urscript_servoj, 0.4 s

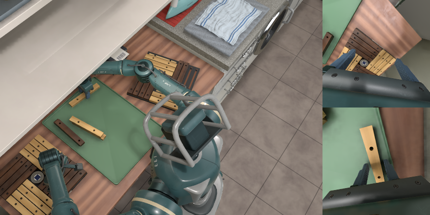R joints 88 21 -103 42 -81 80 -49, 632 -239 876, 1 0 -100, 93 -36 1, 42. L joints -36 140 40 105 -54 74 -125, 433 234 1058, 0 1 -100, -22 97 1, 110. Torso joints 371. Base. Camera -28 534 2399, 16 -49 -86, -91 -41 6
servoj([1.5404, 0.3686, -1.7898, 0.7313, -1.4207, 1.3910, -0.8527]) # right
rq_move(157) # right
servoj([-0.6203, 2.4516, 0.6910, 1.8412, -0.9343, 1.2904, -2.1790]) # left
rq_move(0) # left
set_torso([0.371])
set_base([0.000, 0.000, 0.0000])

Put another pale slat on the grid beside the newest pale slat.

rq_move(255) # right
set_base([0.000, 0.000, -0.0002])
